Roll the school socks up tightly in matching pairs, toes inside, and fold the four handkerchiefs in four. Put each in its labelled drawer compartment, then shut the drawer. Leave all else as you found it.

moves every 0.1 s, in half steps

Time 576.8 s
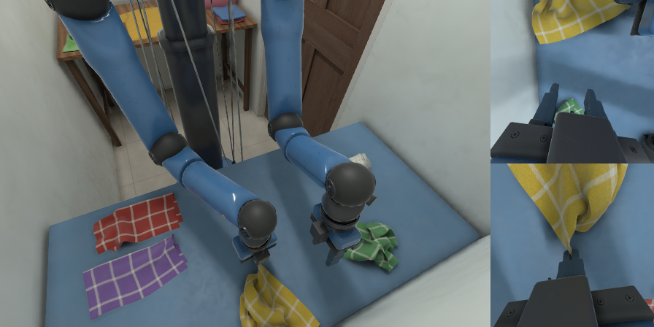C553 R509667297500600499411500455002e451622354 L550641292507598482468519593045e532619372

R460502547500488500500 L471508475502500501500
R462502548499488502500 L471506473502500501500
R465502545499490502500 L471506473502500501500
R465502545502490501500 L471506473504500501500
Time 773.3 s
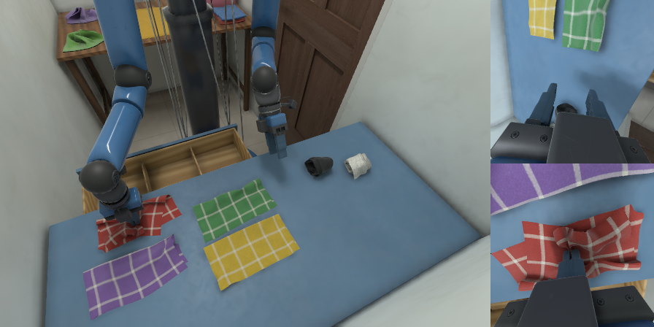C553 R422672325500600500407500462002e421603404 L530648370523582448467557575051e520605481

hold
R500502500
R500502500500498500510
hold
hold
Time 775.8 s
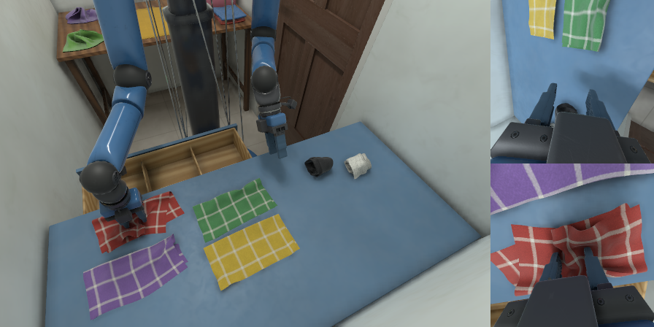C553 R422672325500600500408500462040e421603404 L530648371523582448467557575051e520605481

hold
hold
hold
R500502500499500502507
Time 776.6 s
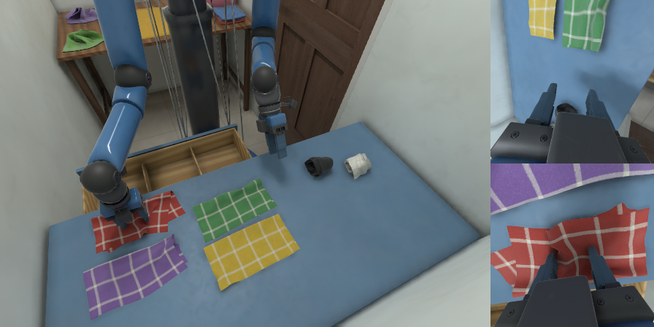C553 R422672324500600500408500462060e421603404 L530648370523582448467557575051e520605481

hold
hold
hold
R499504502
hold
R499502502
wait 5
R500504500
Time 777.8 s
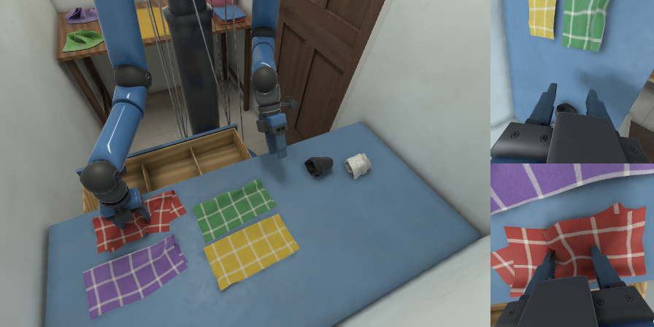C553 R422672324500600499408500462062e421603404 L530648370523582448467557575051e520605481

hold
hold
R500502500
hold
hold
hold
R499504502
hold
hold
R500502500
hold
R500504500
hold
hold
R500502500
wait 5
R499504502
hold
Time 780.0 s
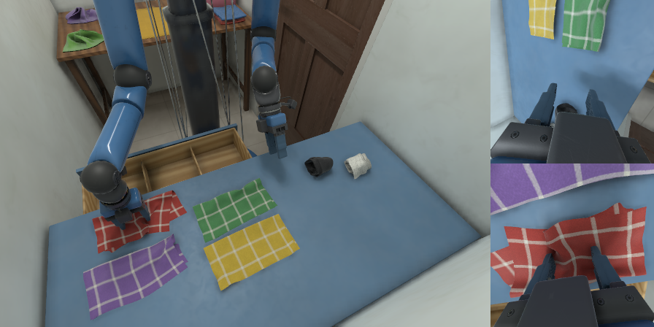C553 R422672324500600500408500462062e421603404 L530648370523582448467557575051e520605481

hold
R500502500
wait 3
R500504500
hold
R499502502
hold
hold
R500504500
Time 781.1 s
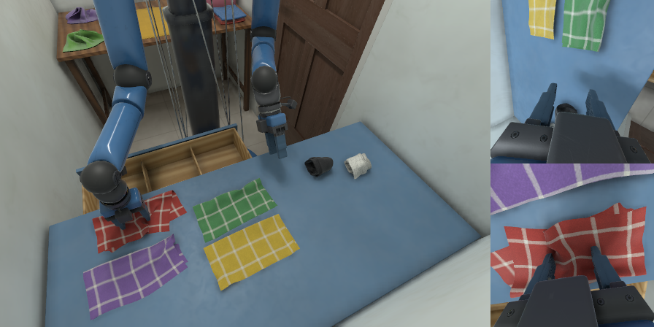C553 R422672324500600500408500462062e421603404 L530648370523582448467557575051e520605481

hold
hold
R500502500
hold
R500502500502500501505
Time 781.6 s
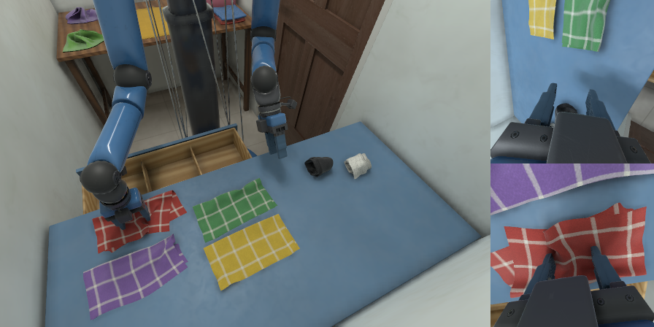C553 R422672324500600500408500462062e421603404 L530648370523582448467557575051e520605481

hold
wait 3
R500504500
hold
hold
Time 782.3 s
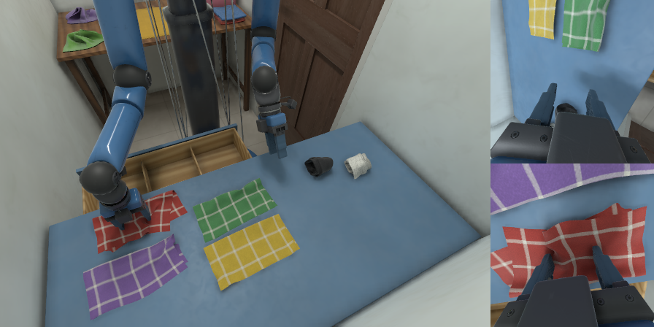C553 R422672324500600500408500462066e421603403 L530648371523582448467557575051e520605481

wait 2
R500494500
R502486501
R500476500
R500466500497502501497
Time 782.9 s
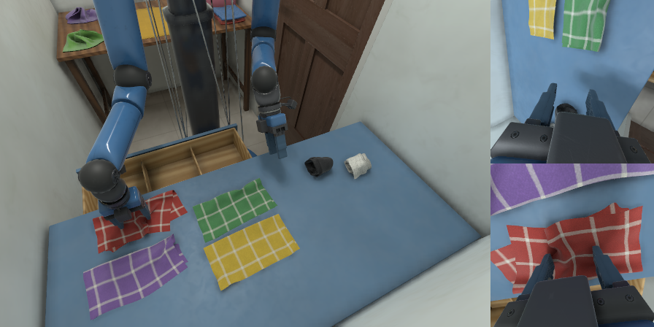C553 R422670324500600500408500462067e421603404 L530648370523582448467557575051e520605481

R502458501
R504456502500500500496
R506456501
R511458501
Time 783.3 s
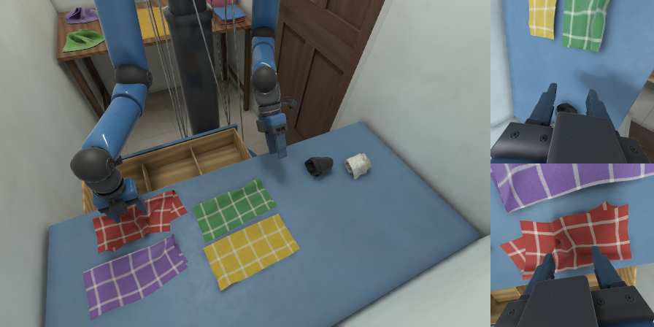C553 R423660325500600499407499462063e422603405 L530648370523582448467557575051e520605481

R513462501
R514466502
R513474501
R508482501500500500497
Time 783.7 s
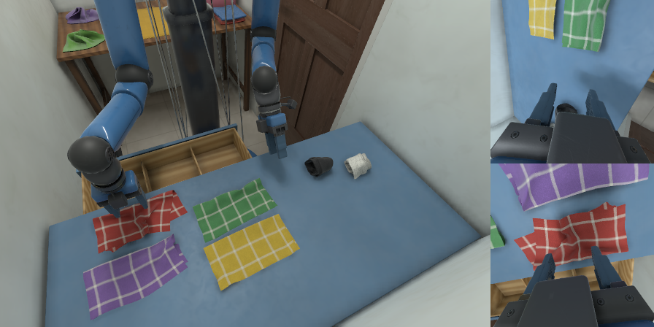C553 R426653325500600499407499462063e422603405 L530648370523582448467557575051e520605481

R504490500
hold
R500500500
hold
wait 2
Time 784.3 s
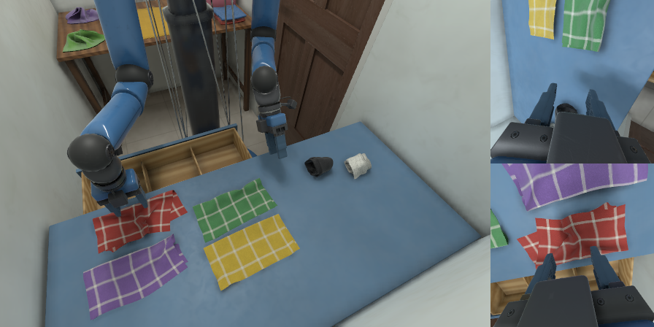C553 R426651325500600499407499462060e422603405 L530648370523582448467557575051e520605481

R514496502 L512498503502500501500
R533494504500498500497 L524498504504500502503
R552492506500496500500 L540496505507502503500
R567490507503494499500 L549496507509502504506
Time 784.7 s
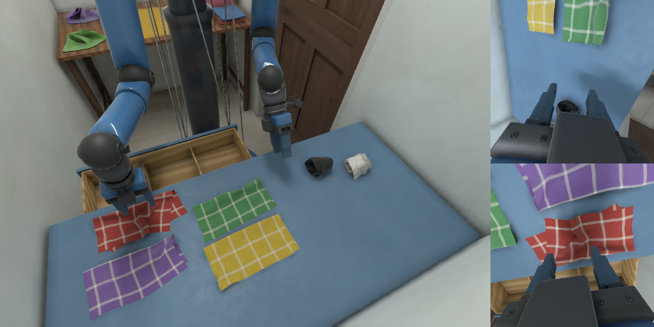C553 R433650326500600499408499461060e424603405 L535648371521584450466554577052e519606480

R577488509503494499500 L559494509511502505500
R585490512500492500500 L564494509512502503503
R588492514500492500500 L566494510512502503500
R587494517501494498500 L566494510511502505504
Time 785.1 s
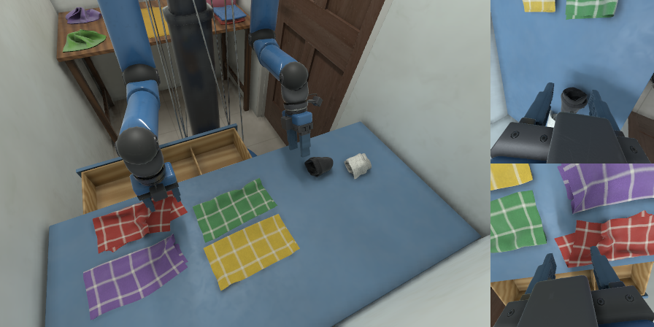C553 R451648328499600500410499456060e429602403 L549646373518589457466546582060e519606475

R585496521501496498500 L566494510511502505500
R584500523501498498496 L568494511514502504503
R586502524 L568492511514502504500
R583504525 L566494510512502503503
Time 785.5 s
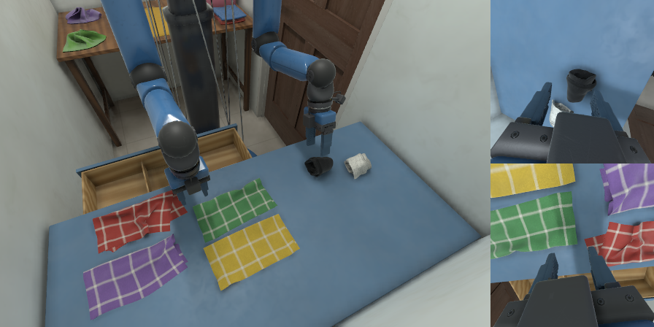C553 R468648332499600501411500454053e434602403 L562645375514592464466538586067e522606466

R583506525 L566494510512502503500
R585508526 L566492510514500504503
R585508526 L566492510514500504500
R584510527 L566494510512502503503
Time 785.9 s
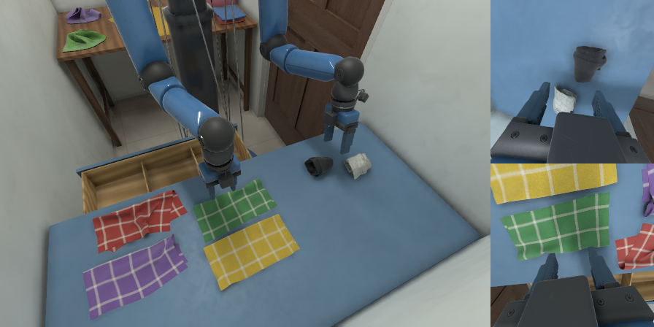C553 R489650338500600501411500454053e441600401 L579644377510596474466528590073e529604457

R582512527 L566494510511502505500
R582514528 L566492510511502505503
R576514526 L559492509512502503500
R568514524 L553494509510502502500
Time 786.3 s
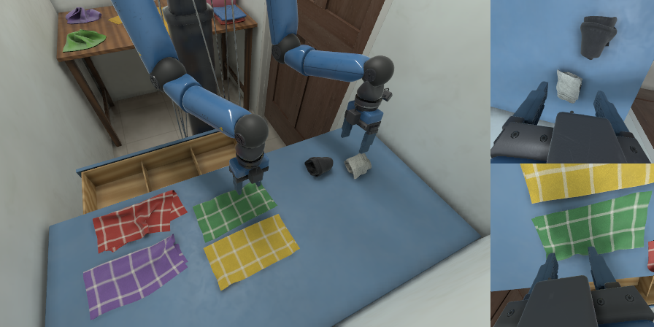C553 R508653344499600501411500454053e450596399 L593642379506598482467519593079e539601449

R553512520 L541494507507502503500
R536508512 L529494504505500502500
R517504506 L514496502
hold
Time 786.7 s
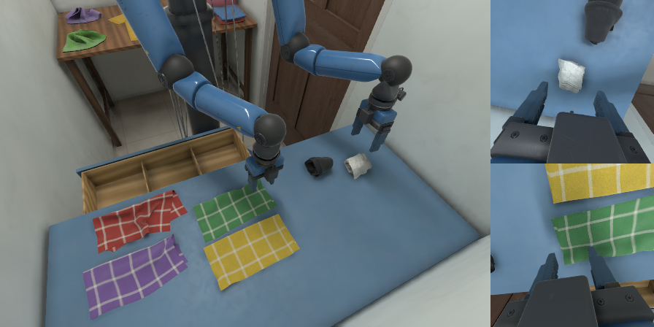C553 R516655347500600501411500454053e455594398 L600642380504599487467514593079e544599445

hold
hold
R500500500
hold
R502502501
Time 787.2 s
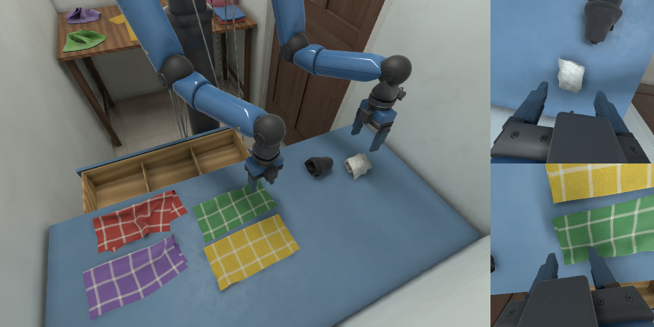C553 R516655347500600501411500454053e455594398 L600642380504599487467514593079e544599446

R500510500
R501520498
R503528497497500501500
R505534498
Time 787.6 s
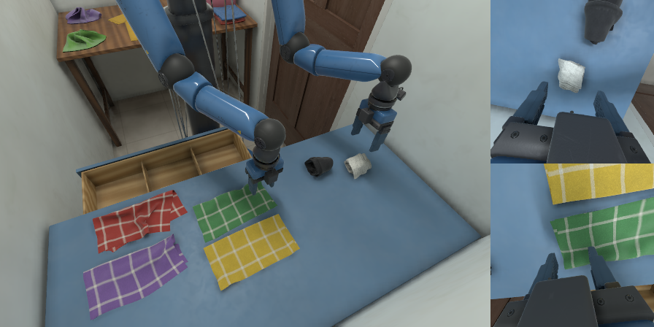C553 R517660347500600500411500454053e456594398 L600642380504599487467514593079e544599446

R505538498
R503540497499500502497
R503538497
R503530497
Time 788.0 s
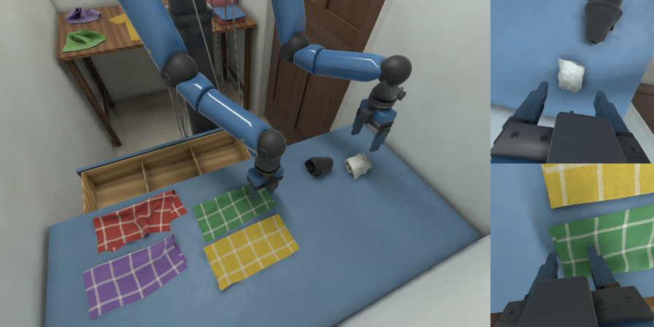C553 R518669346498600500411498454053e459592396 L600642380504599487467514593079e544599446

R503520499498498499500
R502512501
R500504500
hold
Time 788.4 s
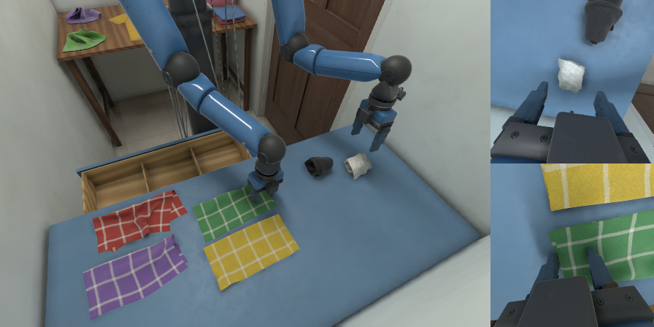C553 R518672346499600499412498453050e460591396 L600642380504599487467514593079e544599446

R500500500
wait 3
R500500500
R500504500
R500506500
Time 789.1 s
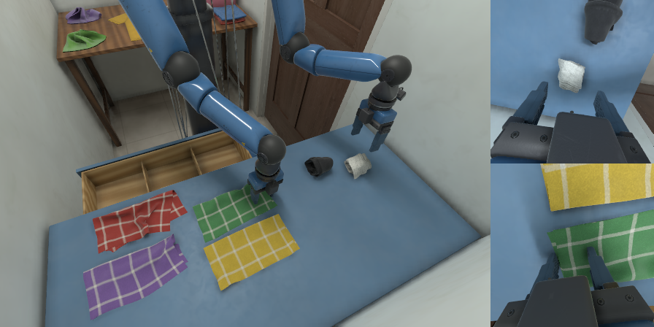C553 R518672346499600499412498453050e460591395 L600642380504599487467514593079e544599446

R500506500
R498506499
hold
hold
hold
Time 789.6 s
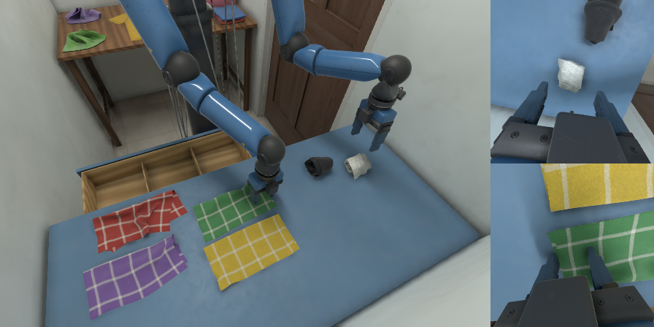C553 R518673346499600499412499453049e460591395 L600642380504599486467514593079e544599446

hold
hold
R497506501499502502494
hold
R498506499499500502494
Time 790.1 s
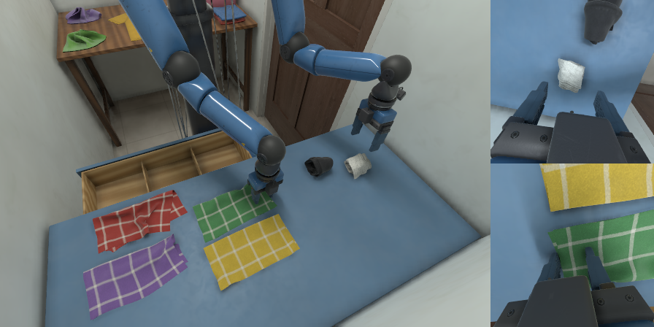C553 R518673346499600499411499454044e460591395 L600642380504599486467514593079e544599446

hold
R496506498499500502495
R495506498
R493506497500500500490
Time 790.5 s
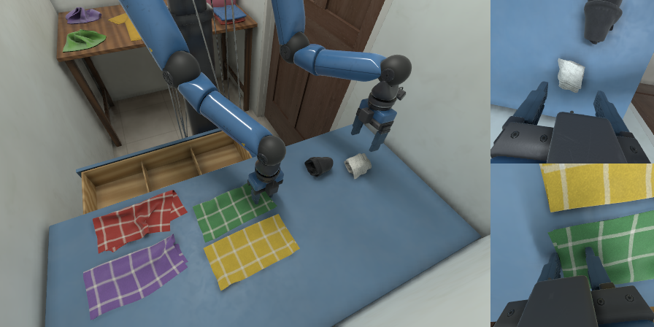C553 R518673346499600499411499454044e460590395 L600642380504599486467514593079e544599446

R492506499
R490506498499500502490
R490506498499500502490
R492506499499500502490
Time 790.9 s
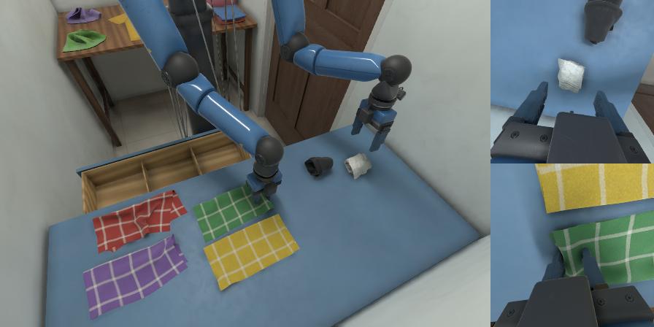C553 R517673345499600499411499454034e459591395 L600642380504599486467514593079e544599446

R490508498
R490508498
R490506498
hold
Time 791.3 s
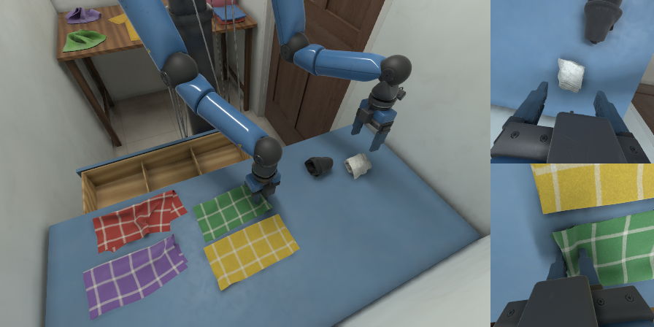C553 R516673344499600499411498454024e459591395 L600642380504599486467514593079e544599446

R494508499
hold
hold
R495508502499500502494
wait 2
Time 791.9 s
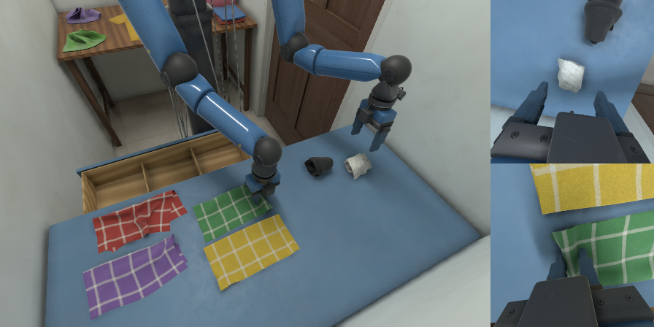C553 R516673344499600499411498454024e458591395 L600642380504599486467514593079e544599446

hold
hold
hold
R496510500502500501496
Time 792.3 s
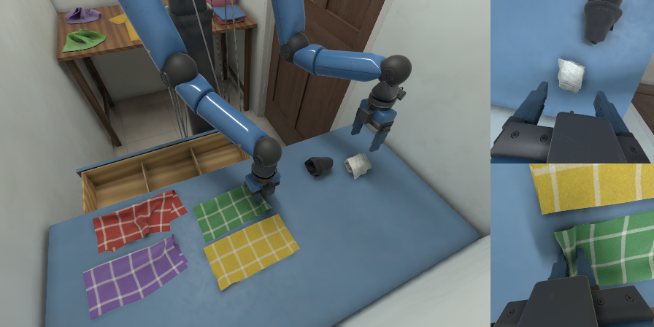C553 R516673344499600498411498454018e458591395 L600642380504599486467514593079e544599446

R494508499
R492508499499500502495
R492508499
R491508500500500500497
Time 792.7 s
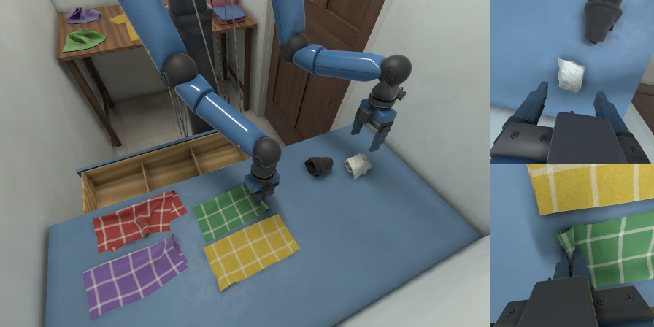C553 R515673344499600499411498454005e458591395 L600642380504599486467514593079e544599446

R489508499
R491510500
R490510498
R490508498
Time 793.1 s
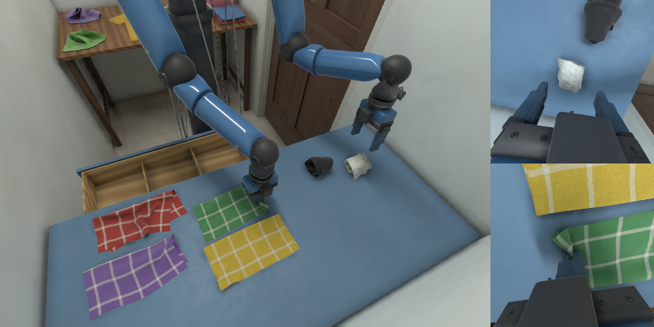C553 R514673343499600499411499454004e457592395 L600641380504599486467514593079e544599446

R490508498
R490508498499500502495
hold
hold
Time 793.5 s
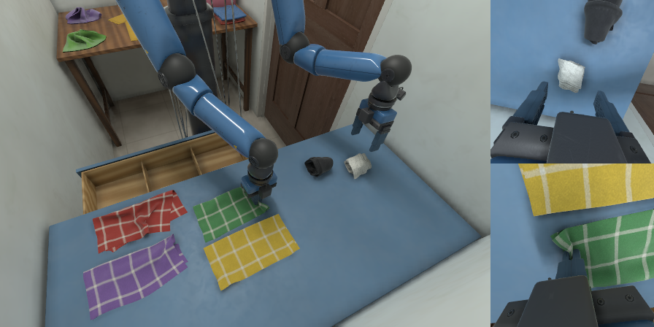C553 R513673343499600498411498454004e457592395 L600642380504599486467514593079e544599446

hold
hold
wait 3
R495502502 L500496500
R495490502e500482500 L500484500e500482500
